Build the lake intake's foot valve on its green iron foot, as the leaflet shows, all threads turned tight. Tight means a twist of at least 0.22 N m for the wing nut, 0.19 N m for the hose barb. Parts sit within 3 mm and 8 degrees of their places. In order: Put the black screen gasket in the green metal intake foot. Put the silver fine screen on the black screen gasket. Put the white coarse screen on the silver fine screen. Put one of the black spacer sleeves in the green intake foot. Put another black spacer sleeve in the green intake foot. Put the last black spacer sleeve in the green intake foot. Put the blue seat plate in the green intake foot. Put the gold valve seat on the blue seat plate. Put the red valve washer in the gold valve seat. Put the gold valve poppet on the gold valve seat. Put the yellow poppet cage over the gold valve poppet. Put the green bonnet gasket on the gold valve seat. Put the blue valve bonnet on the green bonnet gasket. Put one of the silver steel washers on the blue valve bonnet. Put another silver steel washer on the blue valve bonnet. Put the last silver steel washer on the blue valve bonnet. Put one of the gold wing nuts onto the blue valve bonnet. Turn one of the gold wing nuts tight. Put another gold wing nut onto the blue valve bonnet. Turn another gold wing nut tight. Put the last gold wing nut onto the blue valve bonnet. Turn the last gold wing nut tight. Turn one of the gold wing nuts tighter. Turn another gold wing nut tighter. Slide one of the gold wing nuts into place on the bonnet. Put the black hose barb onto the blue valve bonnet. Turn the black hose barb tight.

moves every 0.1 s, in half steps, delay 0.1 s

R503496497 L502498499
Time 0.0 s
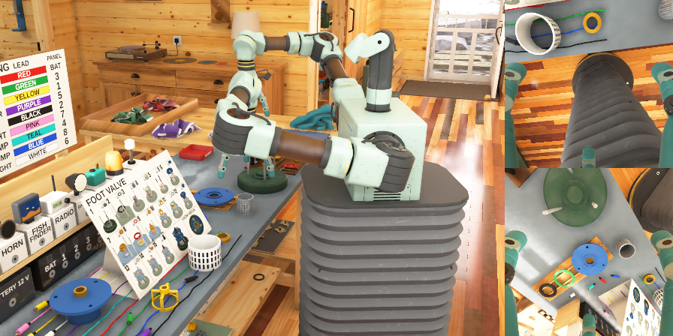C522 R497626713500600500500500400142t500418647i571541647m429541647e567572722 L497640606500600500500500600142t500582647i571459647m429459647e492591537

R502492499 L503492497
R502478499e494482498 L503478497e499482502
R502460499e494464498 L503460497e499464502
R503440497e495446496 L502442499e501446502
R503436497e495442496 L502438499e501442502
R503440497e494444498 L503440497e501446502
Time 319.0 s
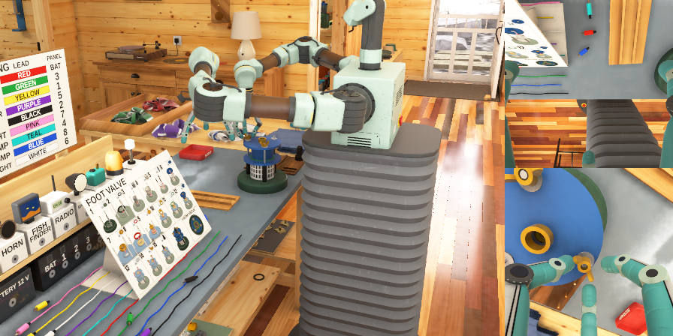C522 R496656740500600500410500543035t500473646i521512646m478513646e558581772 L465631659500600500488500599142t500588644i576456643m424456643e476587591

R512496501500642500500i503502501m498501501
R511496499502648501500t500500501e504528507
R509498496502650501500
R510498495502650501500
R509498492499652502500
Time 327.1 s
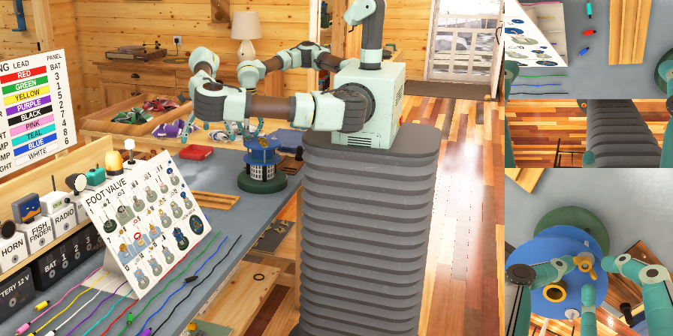C522 R499657740500600500527500596034t500474647i521512646m478512646e560587774 L465631659500600500488500599142t500588644i576456643m424456643e476587591

R505498491502644501500
R502498492500644500500
R502498492500644500500
R502498492500646500500
R500498492500646500500
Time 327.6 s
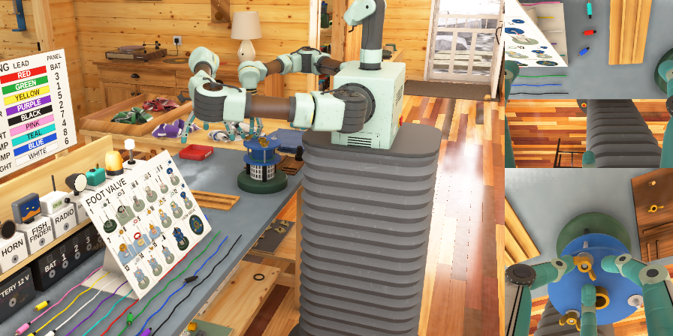C522 R500657739500600500597500523034t500474647i521512646m478512646e560593775 L465631659500600500488500599142t500588644i576456643m424456643e476587591

R500498492500646500500
R498500493500646500500
R498498493500646500500
R497498495500646500500
R497498495500644500500
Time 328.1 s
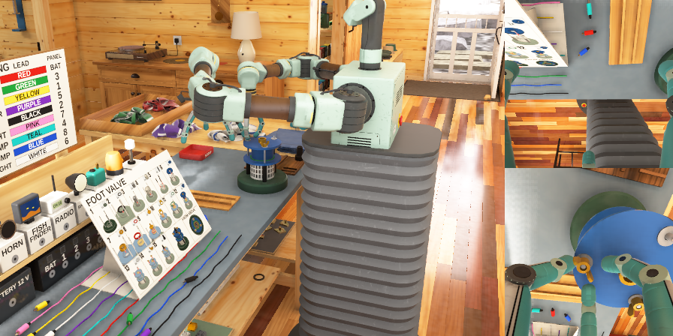C522 R499657737500600500567500426035t500474647i521512646m478512646e559599774 L465631659500600500488500599142t500588644i576456643m424456643e476587591

R497498497500644500500
R497498497500644500500t500501499
R496498499500646500500e489540488
R496498499500646500500
R496498501500646500500
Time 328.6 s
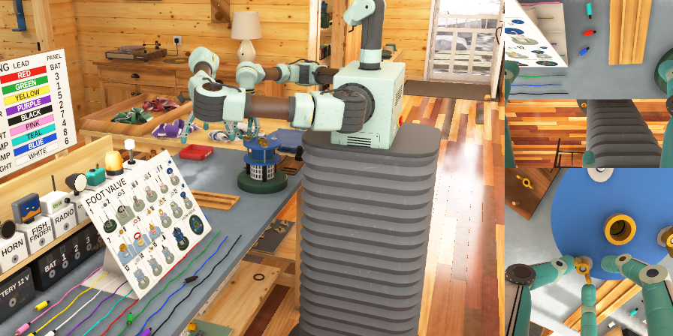C522 R497657737500600500467500406034t500475646i521512646m478512646e558606773 L465631659500600500488500599142t500588644i576456643m424456643e476587591

R496498501500644500500
R495498503500644500500
R497498503500636500500
R498498501500598500500
R501498498500552500500t500500501
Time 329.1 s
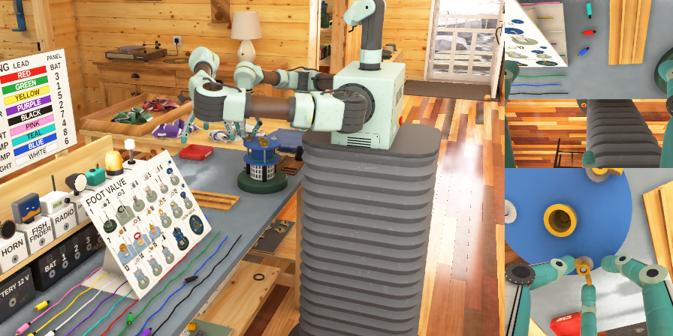C522 R496657738500600500402500482034t500475646i521512646m478512646e557613771 L465631659500600500488500599142t500588644i576456643m424456643e476587591

hold
R501496496
hold
hold
R501496496500472500500t500496500i504502500m497502500
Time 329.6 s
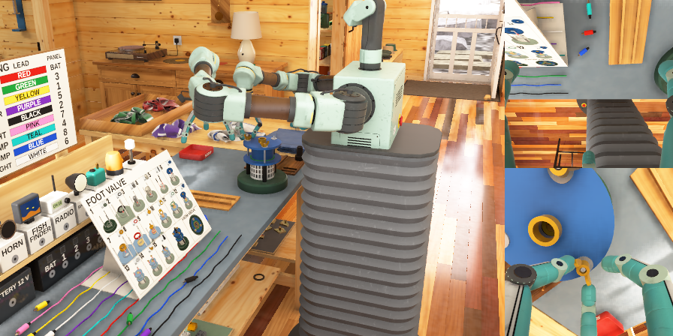C522 R496657738500600500400500505034t500475647i521512646m478512646e556615770 L465631659500600500488500599142t500588644i576456643m424456643e476587591

R502496494500442500500t500495499
R506496493500408500500
R511498497500384500500t500499500
R513498500500368500500
R512498503500362500500
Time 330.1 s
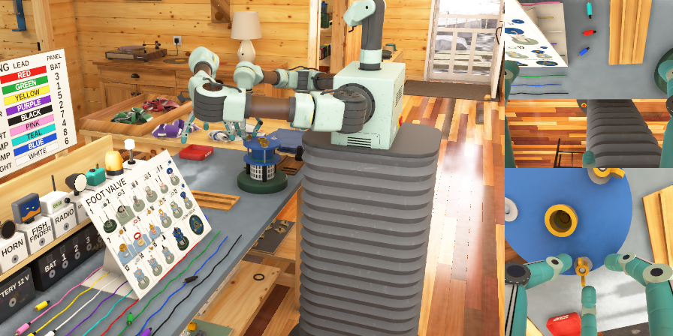C522 R496657738500600500408500461042t500470646i525514646m476514646e557611771 L465631659500600500488500599142t500588644i576456643m424456643e476587591

R509496505500360500500
R507498504500360500500e503474505
R503496503500360500500
R502498501500360500500
R502496499500362500500
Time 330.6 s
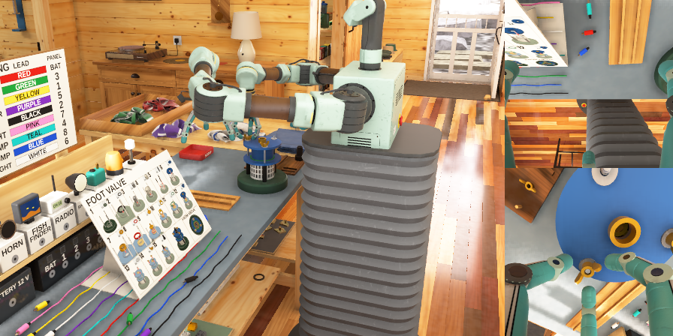C522 R498657739500600500496500400042t500471647i525514646m475514646e559603774 L465631659500600500488500599142t500588644i576456643m424456643e476587591

R502498499500362500500
R502496499500360500500
R502496499500360500500
R501496498500360500500
R502498499500360500500
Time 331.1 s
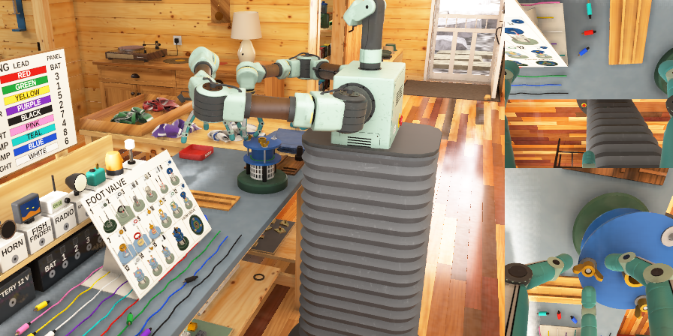C522 R498657739500600500578500437042t500471647i525514646m475514646e559598774 L465631659500600500488500599142t500588644i576456643m424456643e476587591

R501498498500360500500
R502498499500360500500
R502498499500360500500
R502496499500360500500
R502496499500360500500
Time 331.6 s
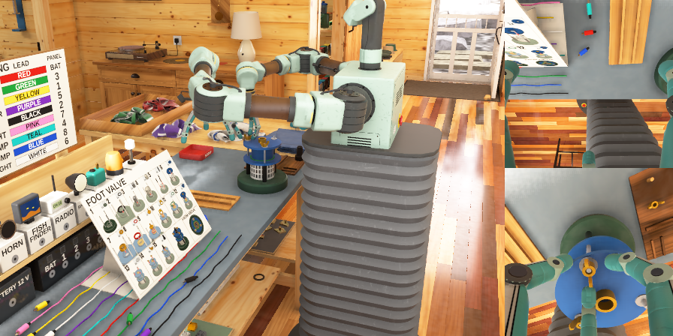C522 R498657739500600500594500534042t500471647i525514646m475514646e559592774 L465631659500600500488500599142t500588644i576456643m424456643e476587591

R502496499500360500500
R502496499500360500500
R502498499500360500500
R501498498500360500500
R501498498500360500500
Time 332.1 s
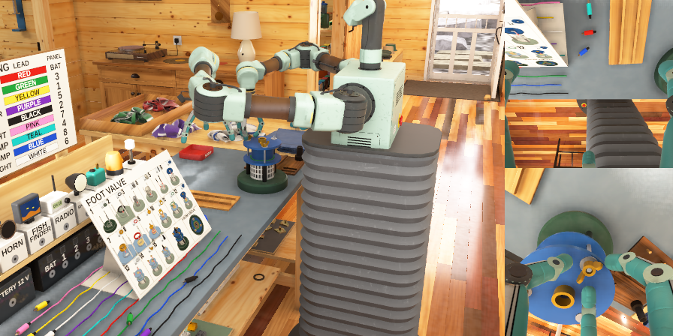C522 R498657739500600500519500598042t500471647i525514646m475514646e559586773 L465631659500600500488500599142t500588644i576456643m424456643e476587591

R502496501500360500500
R503496503500360500500
R503496505500362500500
R500496506500368500500
R500498506500406500500
